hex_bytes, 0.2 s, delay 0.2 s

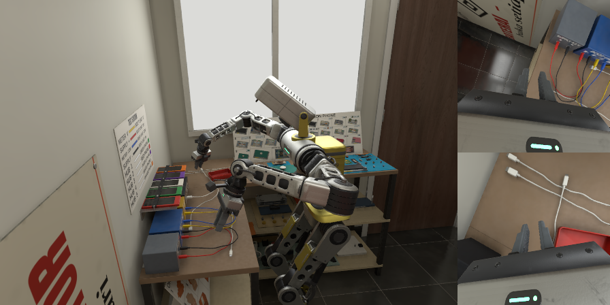R -223 650 1569, -31 90 32, 72 0 70, 21. L -65 535 779, -42 90 -9, -22 0 97, 21. Base. Camera 740, -2 34 94, 100 6 0

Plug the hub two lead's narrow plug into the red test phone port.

9B39468D272380C99DD02800800800800800800D01800800800
